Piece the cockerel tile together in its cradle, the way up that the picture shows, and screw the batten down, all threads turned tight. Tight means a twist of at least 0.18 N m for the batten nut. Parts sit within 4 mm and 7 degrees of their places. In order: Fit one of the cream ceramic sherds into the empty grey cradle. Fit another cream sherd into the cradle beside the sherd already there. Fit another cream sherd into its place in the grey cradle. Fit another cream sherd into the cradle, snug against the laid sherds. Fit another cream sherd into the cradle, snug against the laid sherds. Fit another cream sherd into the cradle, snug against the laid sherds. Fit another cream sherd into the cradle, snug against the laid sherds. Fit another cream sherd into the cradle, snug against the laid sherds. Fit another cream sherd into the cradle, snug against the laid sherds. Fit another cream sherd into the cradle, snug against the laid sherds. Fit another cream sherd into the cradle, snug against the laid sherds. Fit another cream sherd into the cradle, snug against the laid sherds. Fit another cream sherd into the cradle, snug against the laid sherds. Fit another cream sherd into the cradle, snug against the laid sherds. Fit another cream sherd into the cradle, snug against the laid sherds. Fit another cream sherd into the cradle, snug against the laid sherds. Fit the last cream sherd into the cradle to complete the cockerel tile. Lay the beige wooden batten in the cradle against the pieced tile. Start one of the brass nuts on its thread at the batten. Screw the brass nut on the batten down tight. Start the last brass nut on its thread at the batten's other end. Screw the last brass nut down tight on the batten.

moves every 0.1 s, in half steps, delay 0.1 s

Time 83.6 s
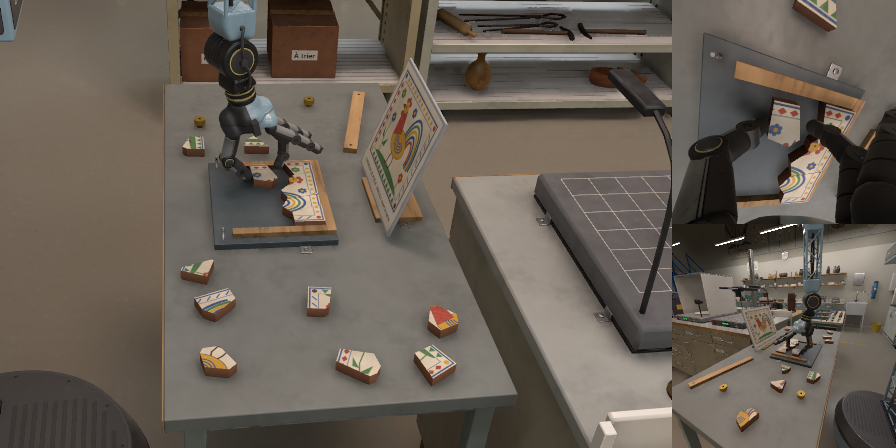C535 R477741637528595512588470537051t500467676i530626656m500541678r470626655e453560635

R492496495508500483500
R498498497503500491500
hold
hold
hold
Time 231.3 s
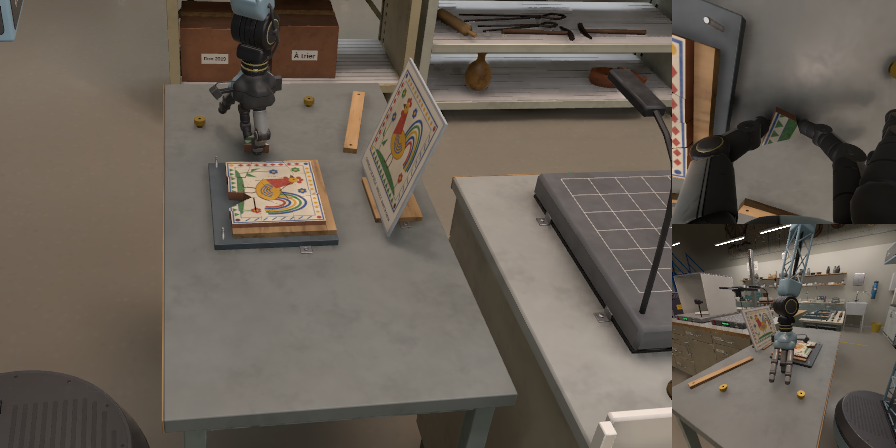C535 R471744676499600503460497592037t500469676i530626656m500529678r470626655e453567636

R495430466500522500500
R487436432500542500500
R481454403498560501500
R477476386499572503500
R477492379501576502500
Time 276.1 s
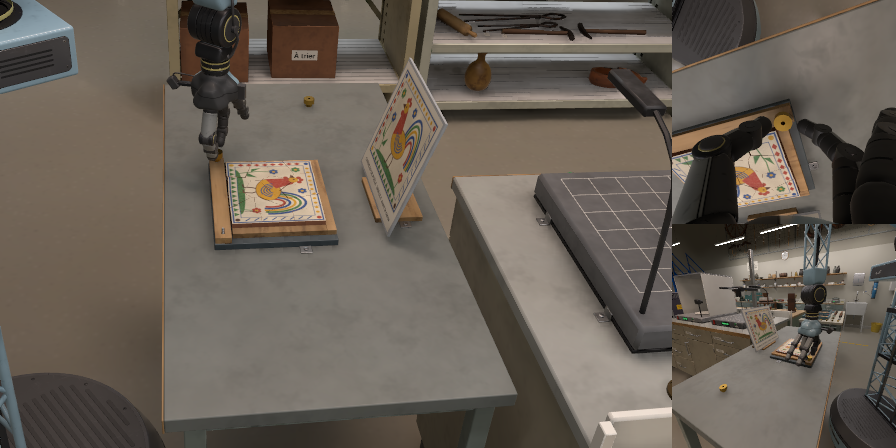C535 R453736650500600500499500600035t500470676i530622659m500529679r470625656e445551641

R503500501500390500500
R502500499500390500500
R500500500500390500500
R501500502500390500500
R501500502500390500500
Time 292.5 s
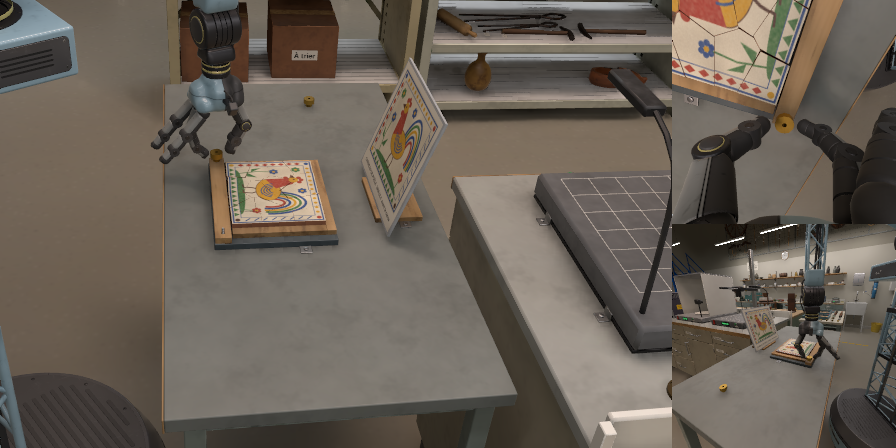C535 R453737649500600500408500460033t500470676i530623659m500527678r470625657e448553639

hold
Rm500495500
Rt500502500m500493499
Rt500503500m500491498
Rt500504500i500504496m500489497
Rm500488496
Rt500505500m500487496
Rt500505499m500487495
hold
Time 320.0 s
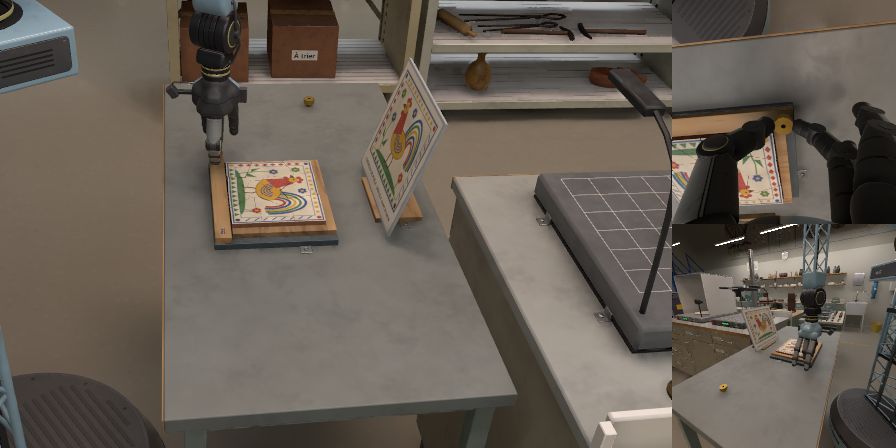C535 R453739650500600500500500600021t500476676i530598675m500520678r470597675e446554642

R498498501500520500500t500527488i500499500m500460479
R498498501500554500500
R497496499500580500500i500499500m500461479
R500498500498588501500i500498501
R500498500498568501500
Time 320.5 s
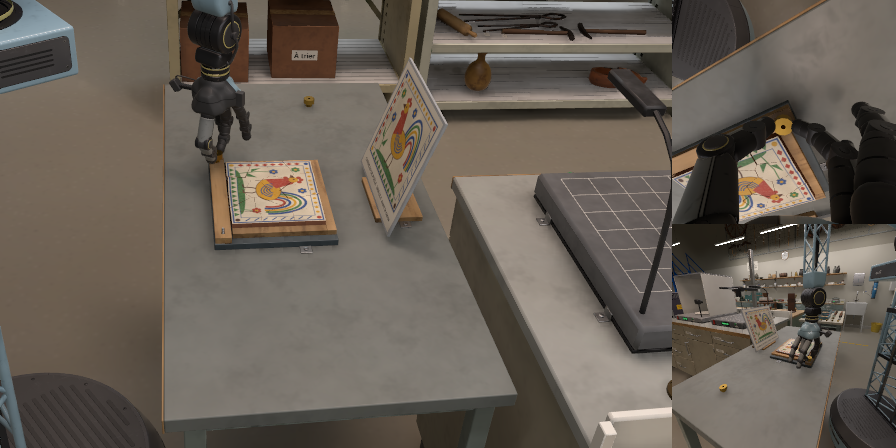C535 R453739650500600500550500587020t500476675i530596676m500520678r470594676e446554642

R499498498500532500500
R499498498
hold
hold
R499498498500528500500
R499498498500554500500
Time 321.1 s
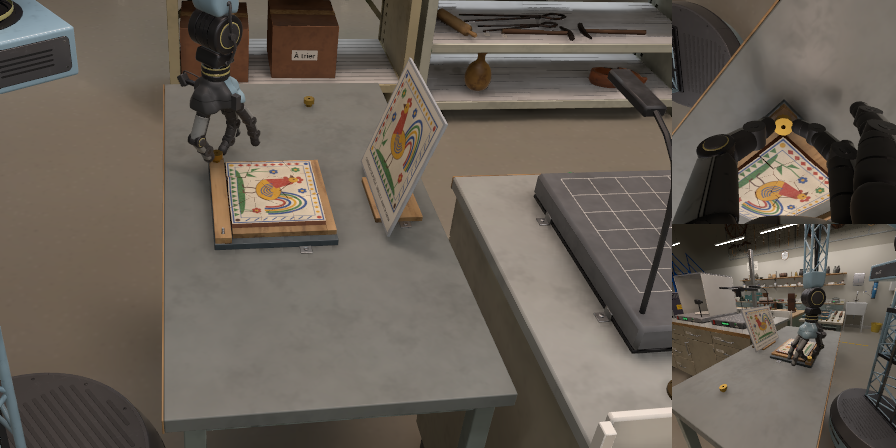C535 R453739650500600500564500577020t500476675i530595677m500520678r470594676e446554642

R499498498500540500500
R499498498500514500500
hold
hold
R499498498500528500500
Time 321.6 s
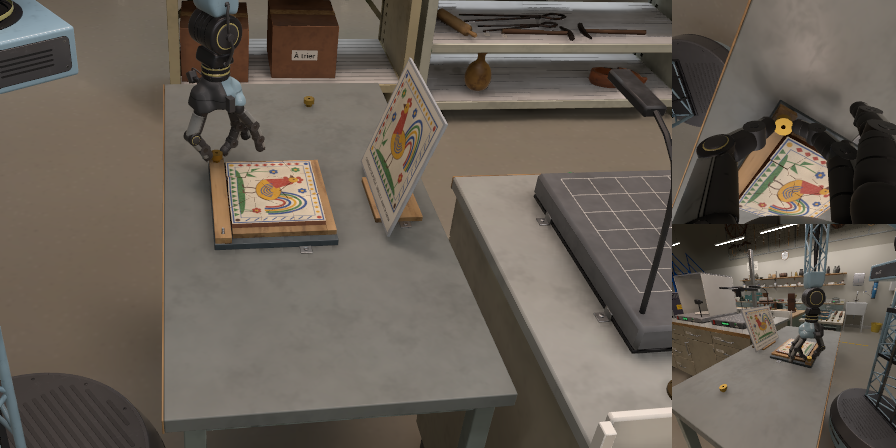C535 R453739650500600500580500560020t500477675i530595676m500520678r470594676e446554642

R499498498500554500500
R499498498500540500500
hold
R497498499500502500500
hold
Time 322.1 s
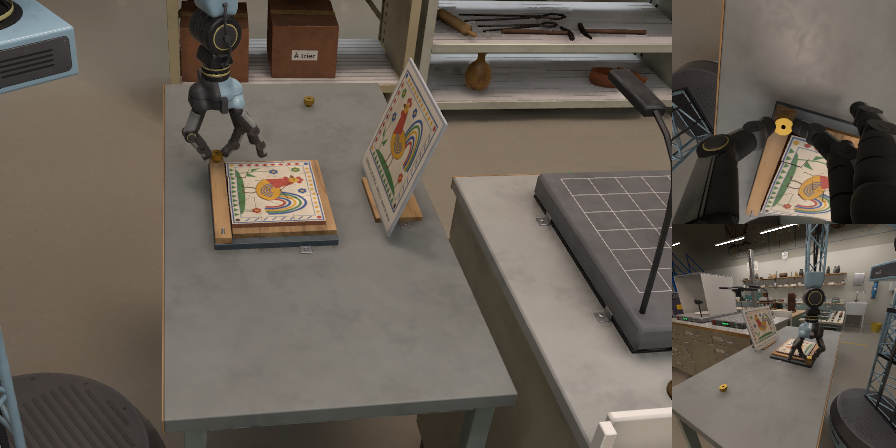C535 R453739650500600500593500537020t500477675i530595677m500520678r470594676e446554642

hold
R499498498500498500500t500513495m500479491
R498498501500488500500t500499500m500499500
R498498501500454500500m500500501
R498498501500418500500t500499500m500499500
R498498501500400500500m500499499
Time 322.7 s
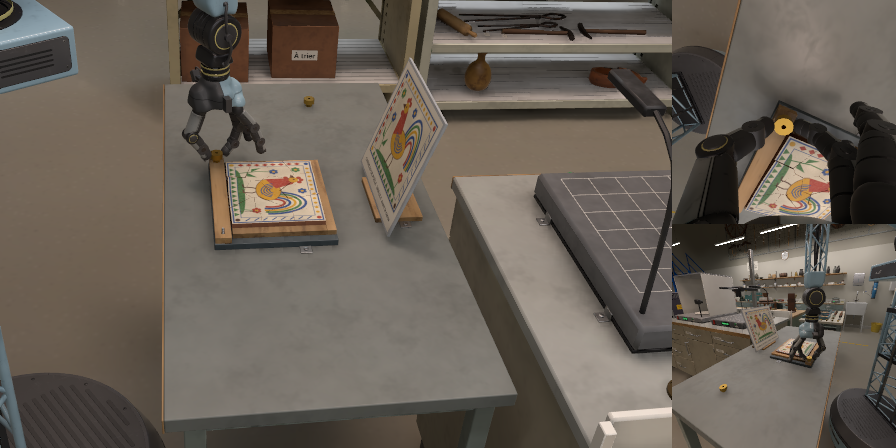C535 R453739650500600500575500566025t500475675i530595677m500523679r470594676e446554642

R501500497500398500500t500499500m500500499
R501500497500398500500t500495500i500502499m500504499r500502499
R502500499500406500500t500494500i500515491m500506499r500515492
R500500500500442500500i500517491r500520489
R500500500t500498500i500516490m500503500r500520488
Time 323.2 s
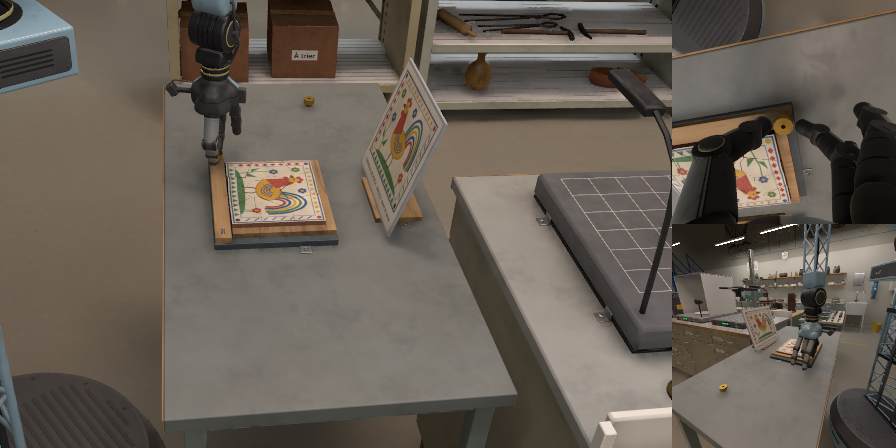C535 R453739650500600500500500600035t500469676i530607670m500527678r470607670e446554642

Rt500501500i500515489r500516489
Rt500501500i500512490r500510492
R500500500500500500500i500509493r500506495
Ri500505496r500503497
Rt500503500m500497500r500502498
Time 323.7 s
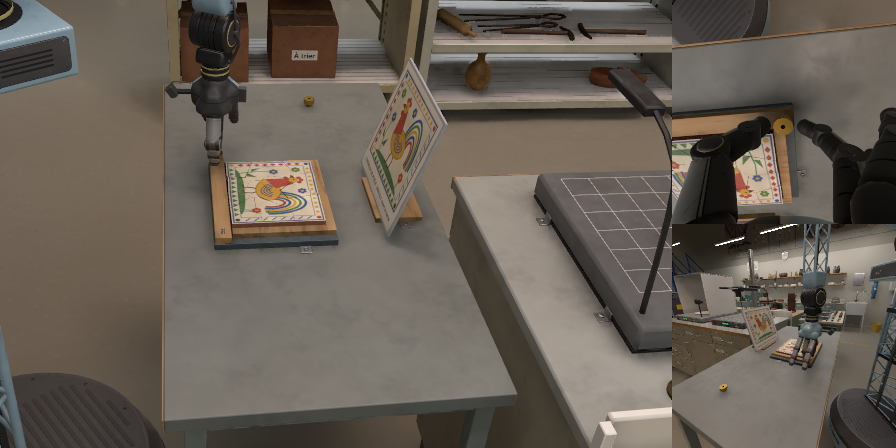C535 R453739650500600500500500600035t500470676i530624658m500528678r470624658e446554642

Rt500504500i500501499m500496500
Rt500504500
Rt500504500m500496500
Rt500504500m500496500
Rt500499500m500496500
Rm500496500
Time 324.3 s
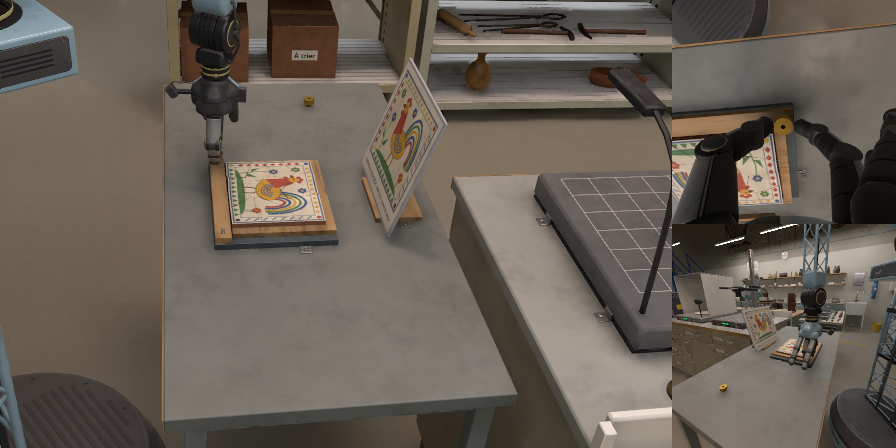C535 R453739650500600500500500600025t500474676i530625657m500523678r470625657e446554642

Rt500505499i500499501m500493498r500499501
Rt500516495i500493506m500478491r500494505
Rt500526490m500465482r500493506
Rt500527488i500492506m500462480r500492506
Ri500492506m500462480r500492506
Ri500492506r500492506
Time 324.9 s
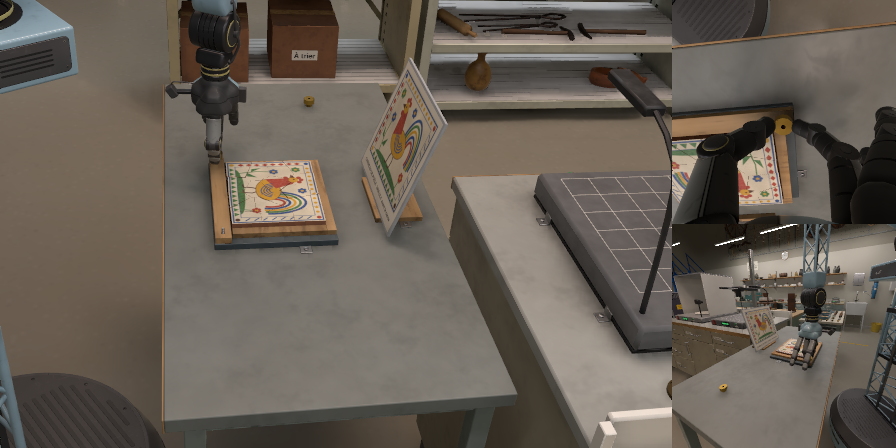C535 R453739650500600500500500600020t500477675i530617663m500520677r470617663e446554642

Rt500526489i500492505r500492505
Ri500492505r500492505
R500498500500520500500i500492505r500492505
R500498500500556500500i500492505r500492505
R500498500500580500500i500492505m500461480r500492505
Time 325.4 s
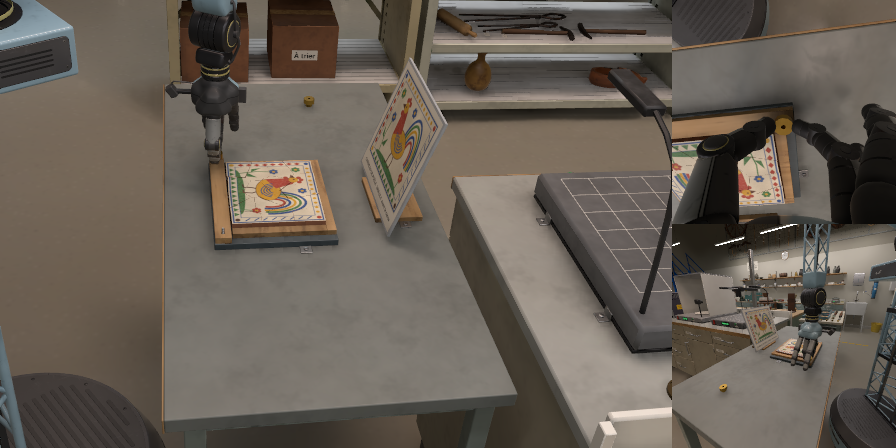C535 R453739650500600500512500599020t500477675i530604672m500520677r470605671e446554642

R500498500500586500500
R500500500500566500500
R500500500500532500500
hold
hold
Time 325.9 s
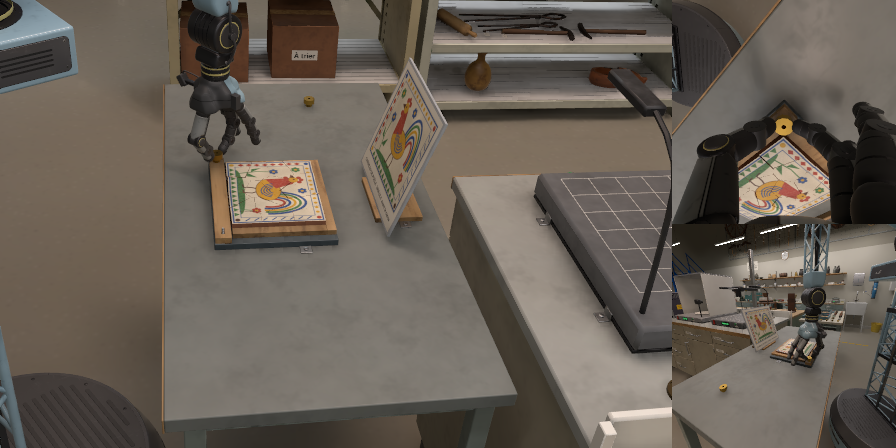C535 R453739650500600500562500578020t500477675i530598676m500520677r470598676e446554642

hold
hold
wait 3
R500500500500528500500
R500500500500552500500
R500500500500540500500
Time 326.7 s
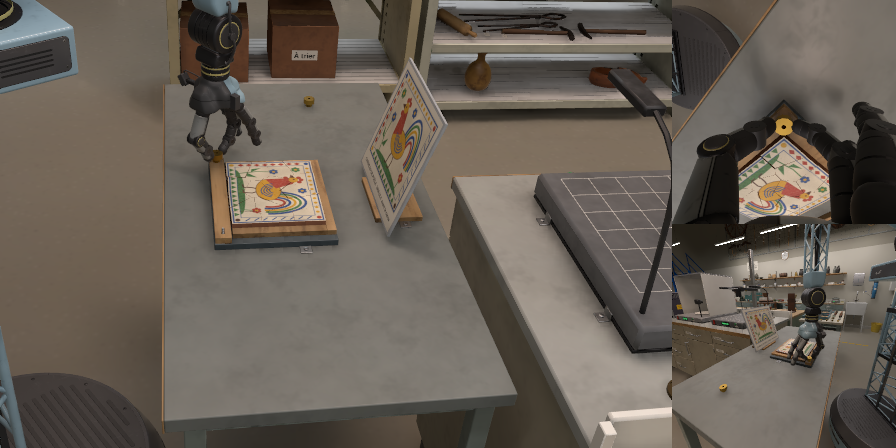C535 R453739650500600500572501569020t500477675i530598676m500521677r470598676e446554642

hold
hold
R499500498500528500500
R499500498500554500500
R500500500500540500500
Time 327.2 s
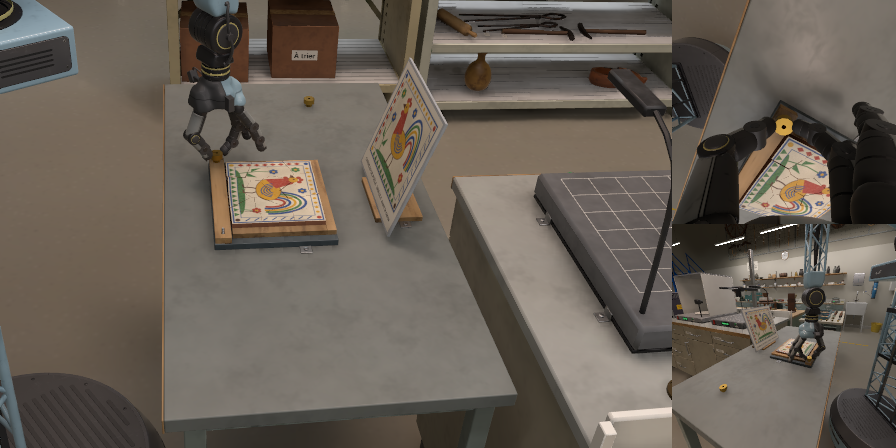C535 R453739650499600500588501548020t500478675i530598676m500521677r470598676e446554642

hold
hold
R499494498t500519493i500501499m500469486
R499486498500490500500t500506498i500500499m500489496
R499486498502454499500t500499500i500500501m500499500
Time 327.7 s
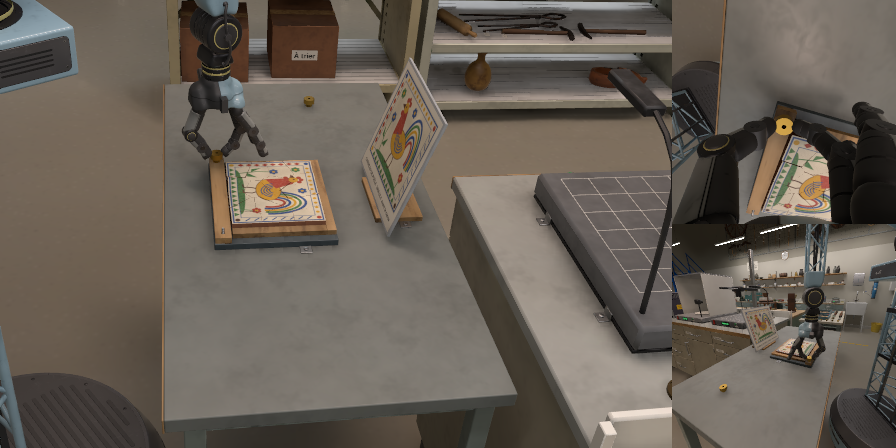C535 R453738650499600500592501538017t500479675i530598675m500520677r470598676e446552641

R497494499500418500500i500500501m500506502
R497498499500402500500t500493502i500499501
R498498501500398500500t500494501i500505497m500506501r500506497
R502500499500400500500t500492501i500513492m500507500r500515491
R502500499500400500500i500523484m500506500r500519487
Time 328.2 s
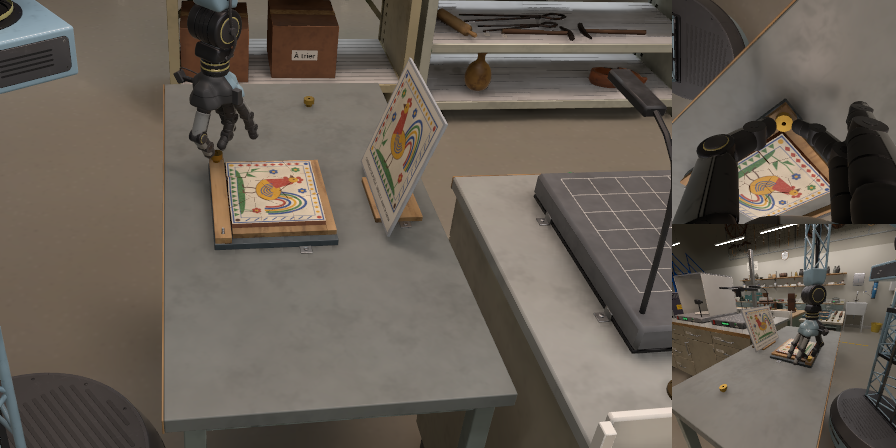C535 R453736650500600500536500593023t500476675i530598676m500523678r470601674e445552641

R500500500500400500500i500518488m500504500r500517488
R500500500500402500500r500512490
R500500500500402500500r500508494
R500500500500402500500i500507494r500503497
R500502500500402500500i500507494r500505496
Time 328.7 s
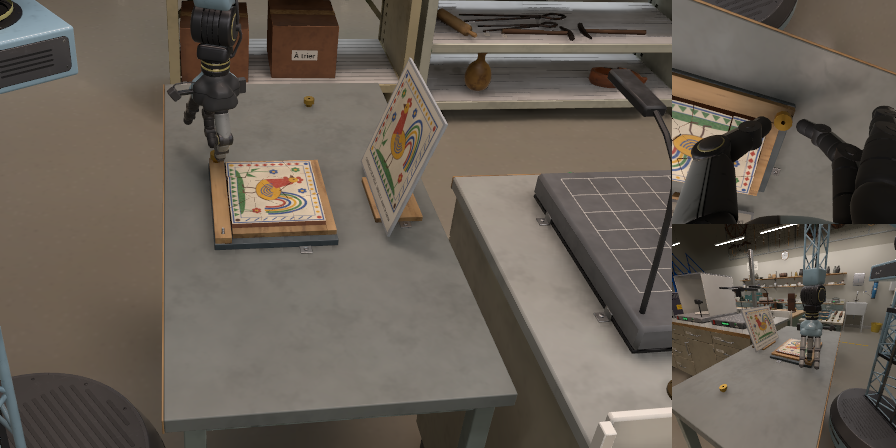C535 R453736650500600500445500583033t500471675i530618663m500527678r470620661e446552640

R500506500500408500500i500506495
R500506500500444500500
R500502500500482500500
hold
hold
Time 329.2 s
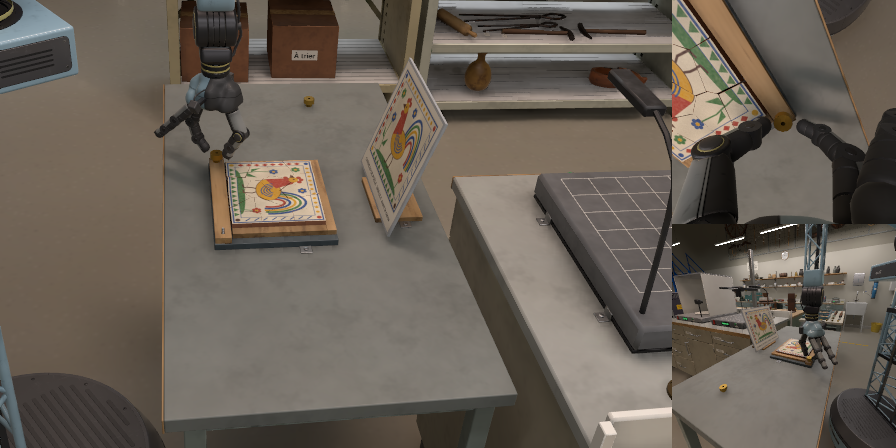C535 R453737650500600500410500543033t500471675i530624657m500527678r470625657e447553640

Rt500507500i500502498m500493500r500501499
hold
Ri500503497r500501499
Rr500501499
Rt500503500
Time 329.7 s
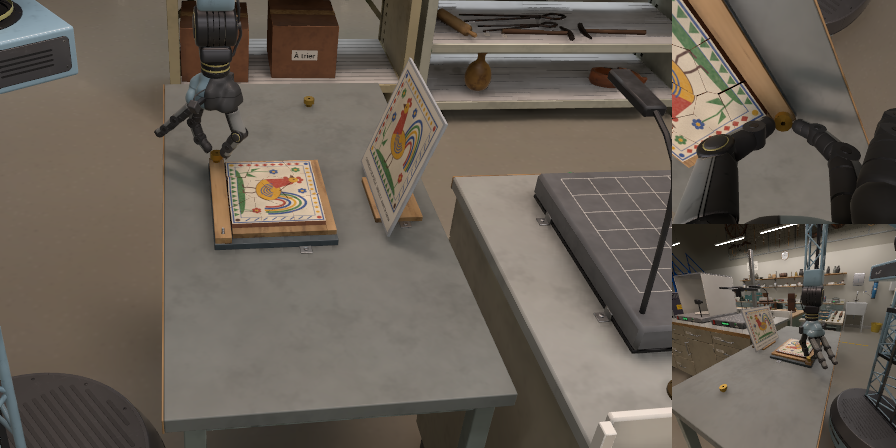C535 R453737650500600500410500544020t500477677i530625657m500521678r470626655e446553640

hold
Rt500504501
hold
Rt500504500m500498500
hold
Rt500503498m500497501
Rt500502497
R498502501500508500500t500501496m500497500
R498502501500548500500t500500496m500498499
R500502500500592500500t500499498m500499498
R501502497500612500500t500497501m500501498
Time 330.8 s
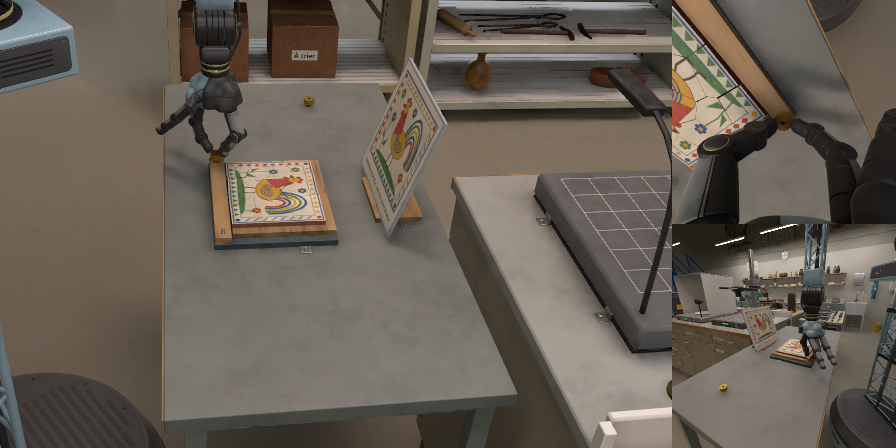C535 R453737650500600500424500565017t500479673i530625657m500519678r470626655e446553641

R501500497500614500500t500496504m500503498
R502500499500614500500t500497505m500503499
R500500500500614500500t500500502m500502500
R500500500500612500500t500502500m500500501
R500500500500612500500
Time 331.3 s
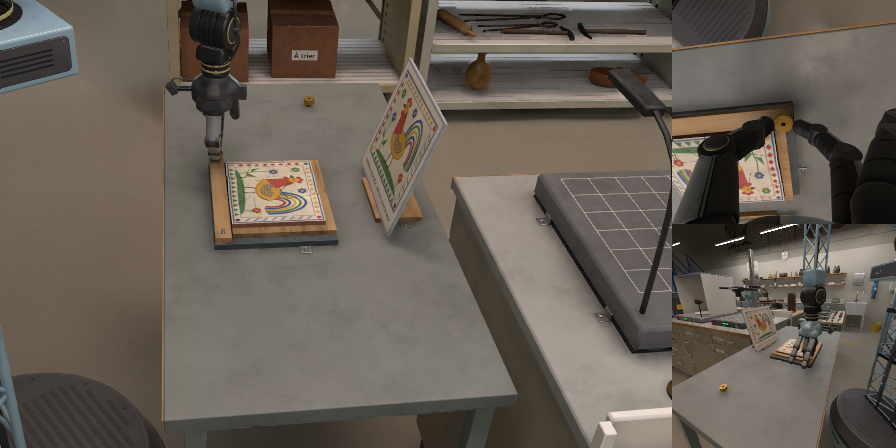C535 R453737650500600500523500597023t500475677i530625657m500522677r470626655e446553641

R500500500500612500500t500502499m500498501
R500500500500612500500t500503499
R500500500500614500500t500502499
R500500500500614500500t500502499m500498500
R500500500500612500500m500497500
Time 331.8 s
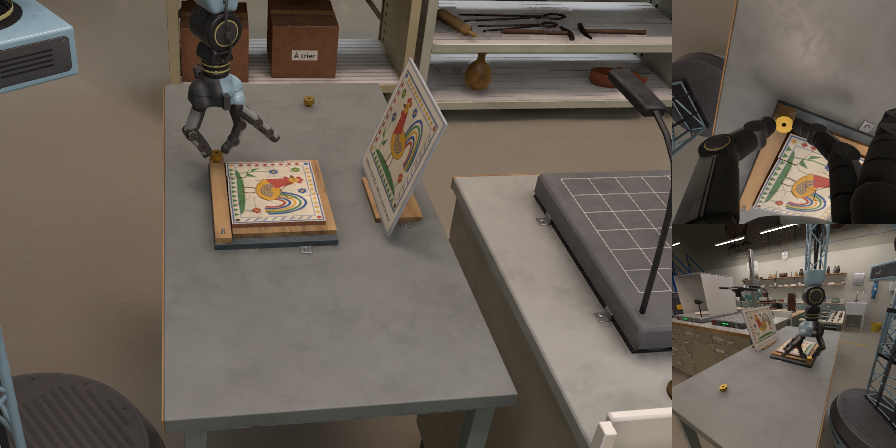C535 R453737650500600500597500525021t500477676i530625657m500522678r470626655e446553641

R499500498500612500500m500496500
R499500498500612500500m500495500
R500500500500606500500t500500501m500494499
R498502501498564501500t500499501
R497502502498520501500t500498502m500494497
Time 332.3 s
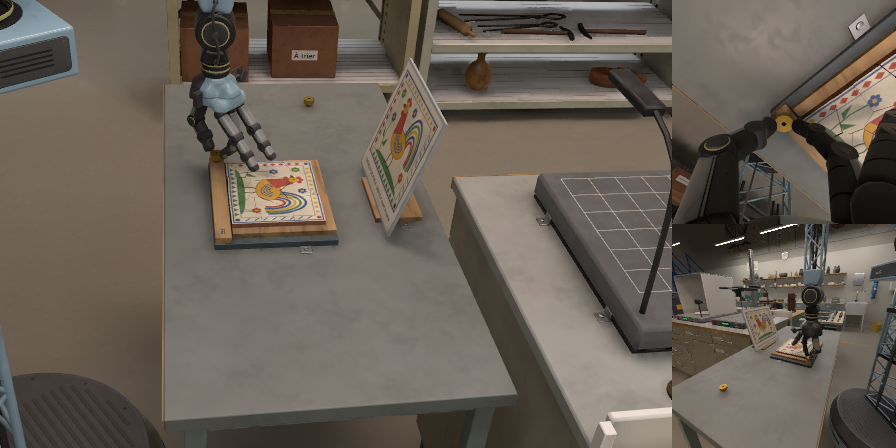C535 R453737649500600500572500430019t500478676i530625657m500520679r470626655e445553642

R497500502500502500500t500498502m500495497
Rt500498501m500497497
Rt500500499
R498502501i500500499m500502501r500498502
R498500501500494500500t500497499m500507502
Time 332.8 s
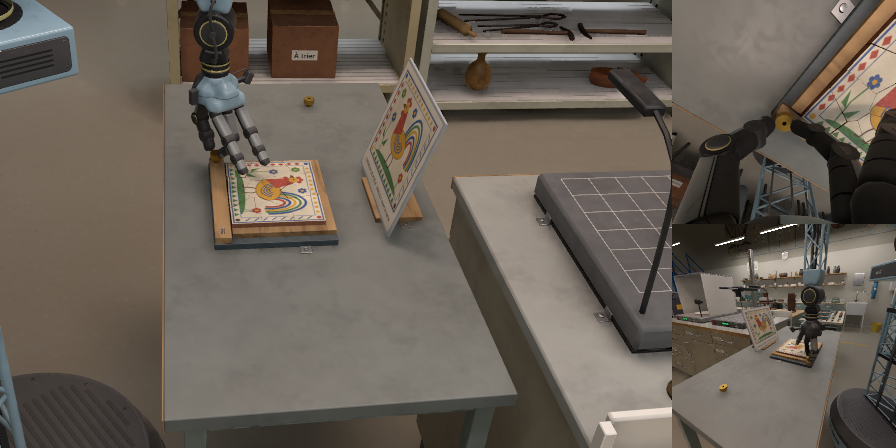C535 R453737650500600500569500428020t500476677i530625657m500519676r470626655e444552642

R500500500500486500500t500494499i500501499m500511502
R500498500500452500500i500505496m500511502
R502494499500418500500t500496500i500505496m500505500
R502494499501400502500i500502498m500500499
R501498497501396502500m500498499
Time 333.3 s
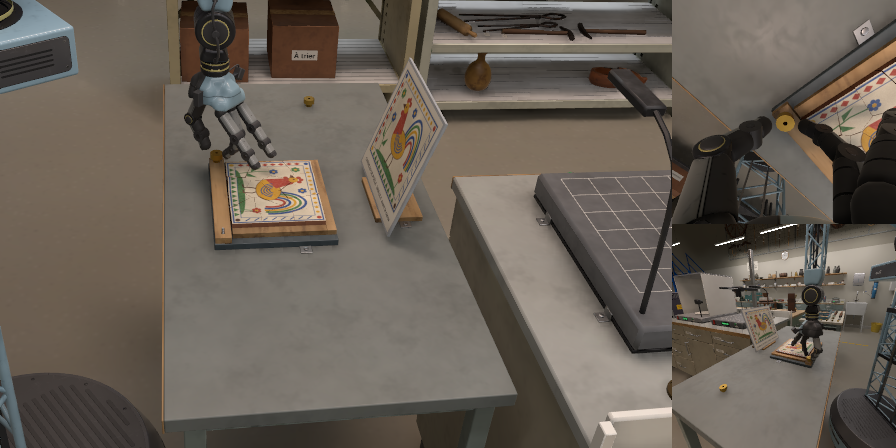C535 R453736650500600500593500465036t500471676i530626656m500530678r470624657e444552641

R502502499500398500500
R500500500500398500500i500502498
R500500500500398500500
R502500499500398500500
R502500499500400500500
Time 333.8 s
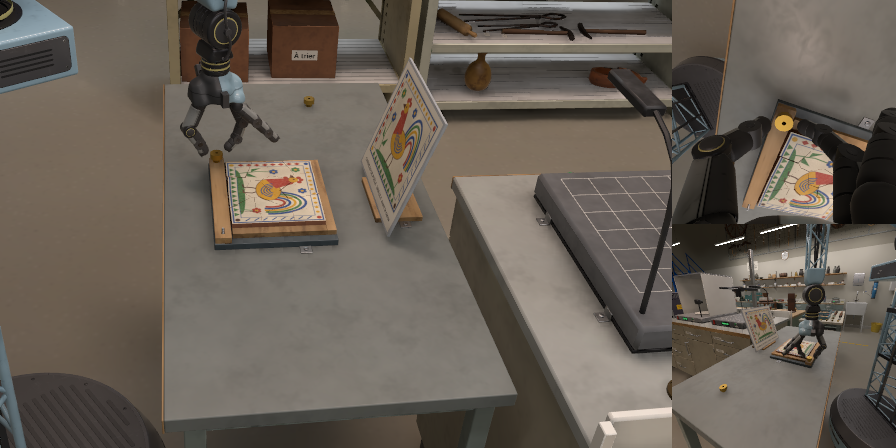C535 R453736650500600500581500559035t500470676i530623659m500529678r470624657e445552641

R500502500500400500500
R499510498500398500500
R500518500501406502500
R500514500501442502500
hold
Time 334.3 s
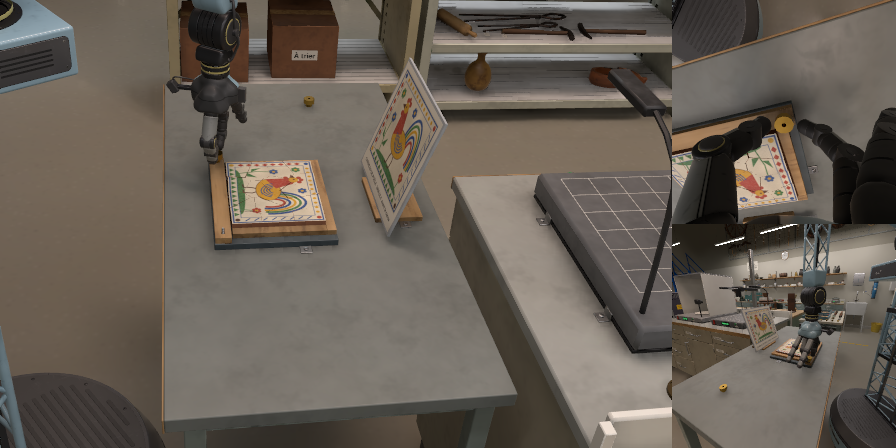C535 R453739649499600500502500600035t500470676i530623659m500529678r470624657e447554641

hold
hold
Rt500502500i500502498m500499500
Rt500505500m500496500
Rt500505500
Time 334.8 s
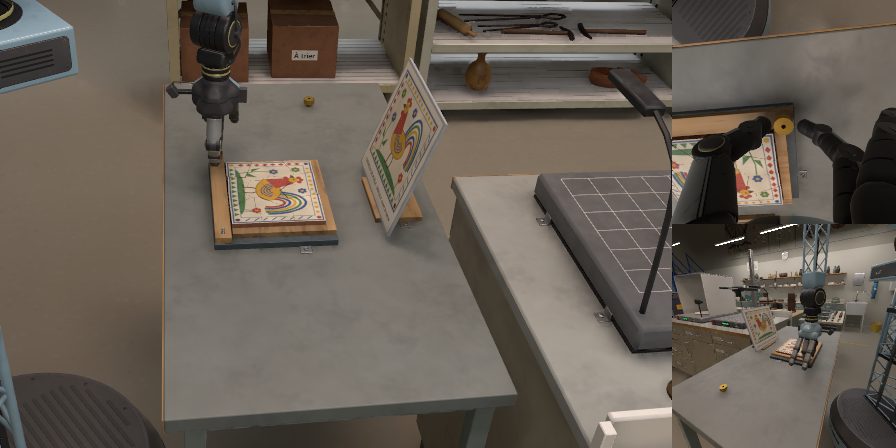C535 R453739649499600500500500600034t500471676i530622659m500528678r470624657e447554641

Rt500505500m500496500
Rt500502500m500496500
Rt500500499m500496500
R501500502m500499500
Rt500511496i500501499m500486495r500498501
Rt500522492i500498502m500472488r500495504
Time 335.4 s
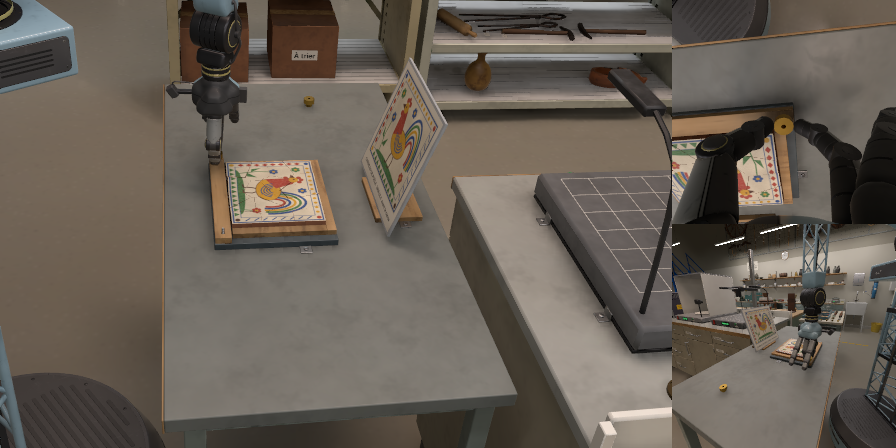C535 R453739650499600500500500600025t500474676i530622660m500523678r470624657e447554641

Rt500529488i500494505m500462481r500493506
Ri500492506m500463481r500492506
Ri500492506m500463481r500492506
Ri500494504r500492506
Ri500498501r500492505
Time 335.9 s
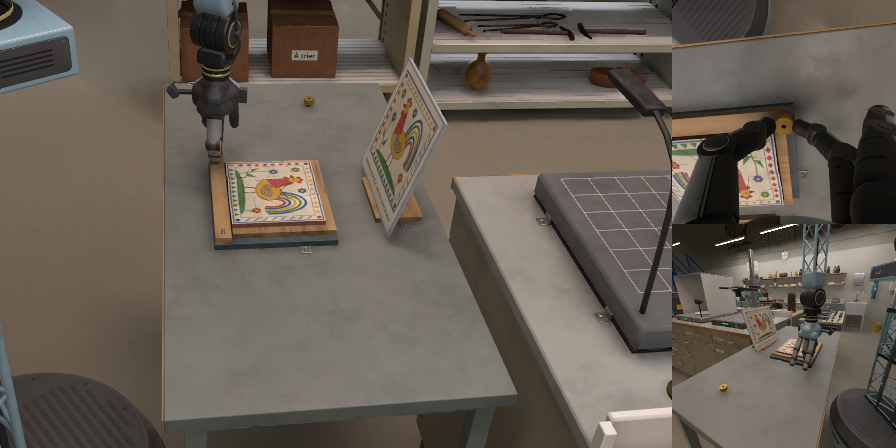C535 R453739649499600500500500600020t500477675i530609669m500521677r470614666e447554641

Rr500492505
R498498501502504499500i500503498r500492505
R498498501500536500500r500492505
R499500503500570500500i500504497r500492504
R501500502500584500500
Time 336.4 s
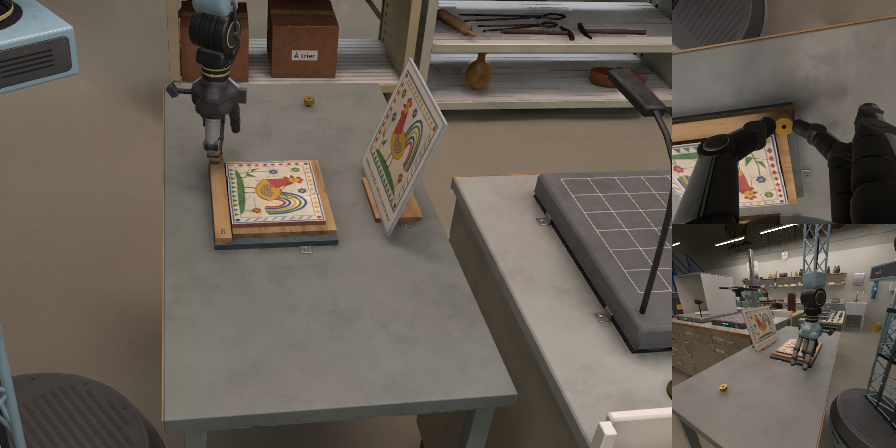C535 R453739649499600500518500598020t500477675i530605672m500521677r470601674e446554641

R501498502500582500500
R501500502500552500500r500497501
hold
R500500500500504500500
hold
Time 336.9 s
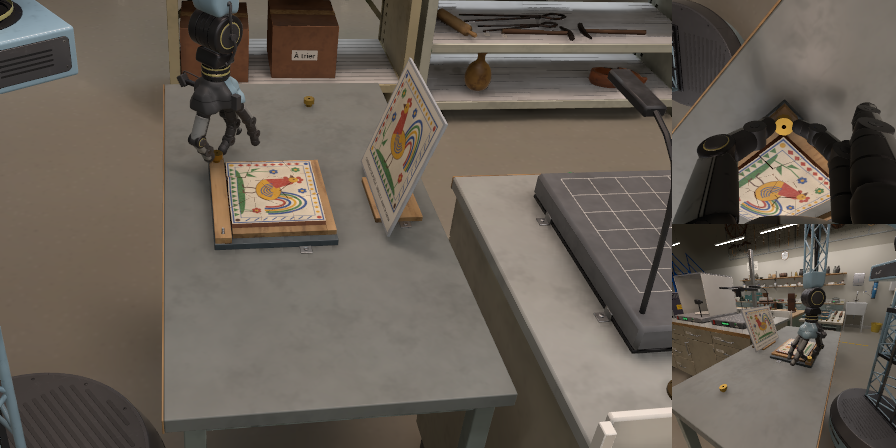C535 R453739649499600500561500579020t500477675i530602674m500521677r470595676e446554642

hold
R500498500500528500500
R500500500500554500500
R500500500500540500500
hold
